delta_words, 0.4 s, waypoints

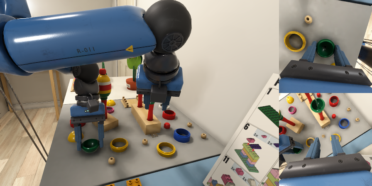R 51 168 384, 5 82 57, 100 0 -9, 35. L -139 316 396, 7 97 -25, -96 0 -26, 53. Base. Camera 339, 1 34 94, 100 -4 0

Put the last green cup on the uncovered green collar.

R left 19 down 18 near 7 tipnear 2 L right 1 up 32 away 1 close 10
